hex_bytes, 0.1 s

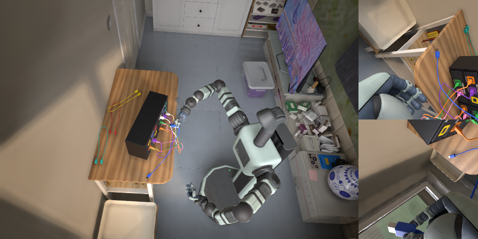R 35 1218 761, -35 -46 -82, -35 87 -34, 3, tips 12 28 105, 13 50 107, 6 37 54, -8 36 48. L 145 1471 479, -30 -8 95, 49 -87 8, 24, tips 12 -21 104, 18 -58 106, 3 -57 105, -10 -58 102. Base. Camera 1658, 5 83 55, 100 -5 0

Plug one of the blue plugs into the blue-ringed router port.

7BA89B71C7C57C482DFFF800800800800800800800800800800800800800800800800800800B53800800800800800800800800800800800800800800800
